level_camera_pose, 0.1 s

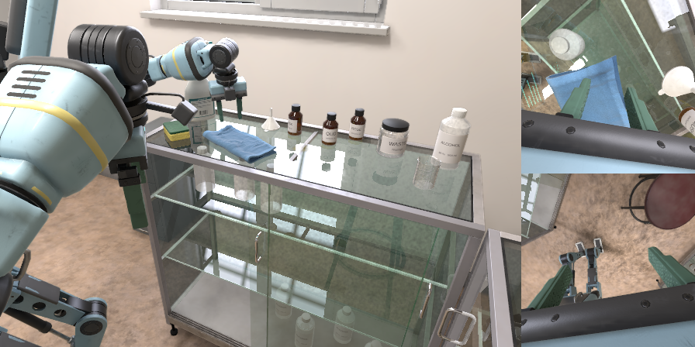R -184 305 457, 0 100 1, 28 1 -96, 110. L -98 430 1115, 4 99 14, 97 -7 24, 50. Camera 1453, 0 50 86, 100 0 0
R454576364500600501528501404110 L475608529504599514597493524050

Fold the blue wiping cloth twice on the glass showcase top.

L474608530503599515597493523050
